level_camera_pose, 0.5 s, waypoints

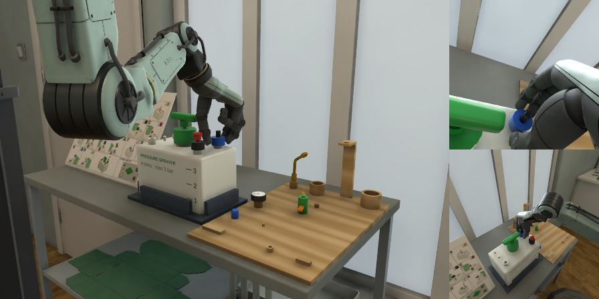R -19 206 949, -7 99 12, 85 -1 52, 34, tips 18 30 148, 31 84 150, 8 83 150, -14 51 67. Base. Camera 385, 0 24 97, 100 1 0
R495551487493599512585499552034t500500500i500500500m500500500r500500500 B500500500

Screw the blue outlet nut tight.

R496551487488599506543500590035t500499500r500497510
